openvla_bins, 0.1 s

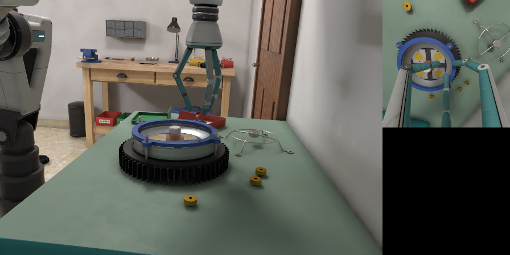R 23 -48 760, -4 96 28, 97 11 -23, 37, tips 0 -25 200, 22 12 199, -21 12 199. Base. Camera 294, 4 -96 -28

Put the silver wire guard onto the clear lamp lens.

146 125 139 128 128 128 55 128 128 128 128 128 128 128 128 128 128 128 128
